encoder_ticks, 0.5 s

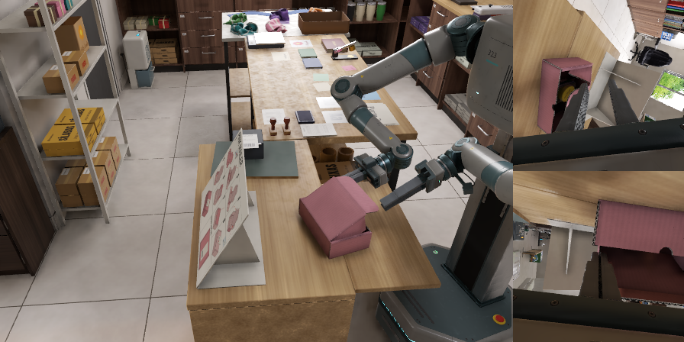R joints 58 26 -109 117 -25 -97 106, 620 -75 91, 97 0 -25, 0 100 1, 2. L joints 82 35 -119 140 3 -96 48, 573 138 176, 87 -6 -49, 47 41 78, 36. Torso joints 819. Base. Camera 1200 866 938, -26 -77 -58, -94 33 -1
2710,2341,809,3375,1765,944,3257,2,2984,2449,700,3641,2077,952,2589,36,819,0,0,2048

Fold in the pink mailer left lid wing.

2710,2340,809,3375,1765,944,3257,16,3047,2290,687,3552,2255,938,2405,52,819,0,0,2048
